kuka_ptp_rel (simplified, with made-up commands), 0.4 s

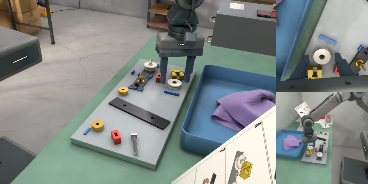R joints -11 54 25 74 -23 57 -90, 627 269 44, 0 0 -100, -77 -64 0, 56. Torso joints 481. Camera 844 -314 394, -41 73 -55, 86 51 3

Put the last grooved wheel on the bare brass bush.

PTP_REL {A1 -0.19, A2 1.14, A3 -0.35, A4 0.06, A5 -0.36, A6 -1.19, A7 0.20}
